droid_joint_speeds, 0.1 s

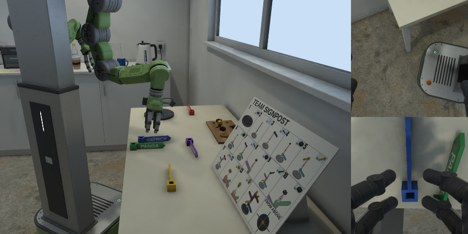R joints 95 -28 35 93 46 -138 97, 31 -453 69, -10 13 -99, -78 -62 0, 30, tips 18 -22 146, 18 23 146, -18 23 146, -18 -23 146. L joints 4 -54 57 118 92 -147 82, 301 86 255, 13 -50 -86, -98 -21 -3, 126, tips 18 74 147, 18 -74 147, -18 -74 147, -18 74 147. Torso joints 778. Base. Camera -917 -1096 538, 82 45 -34, 48 -88 0

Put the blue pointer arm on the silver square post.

[0.00, 0.00, 0.00, 0.00, 0.00, 0.00, 0.00, 0.76, 0.000, 0.000, 0.000, 0.000, 0.000, 0.000, 0.000, 0.000, 0.000, 0.000, 0.000, 0.000, 0.00, 0.00, 0.00, 0.00, 0.00, 0.00, 0.00, 0.00, 0.000, 0.000, 0.000, 0.000, 0.000, 0.000, 0.000, 0.000, 0.000, 0.000, 0.000, 0.000, 0.000, 0.000, 0.000, 0.00]
